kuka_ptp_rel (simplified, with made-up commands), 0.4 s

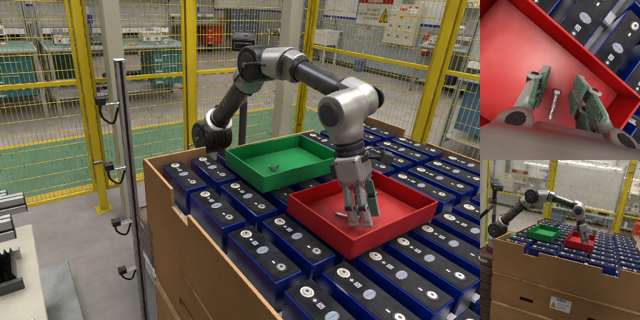R joints -3 35 64 8 60 -23, 1001 -84 238, 35 14 -93, 38 -92 0, 44. Camera 1410 -701 678, -76 50 -42, 54 84 4

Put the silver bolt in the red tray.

PTP_REL {A1 -0.01, A2 -1.64, A3 -3.06, A4 -0.33, A5 4.68, A6 0.77}
GRIP(59.5)
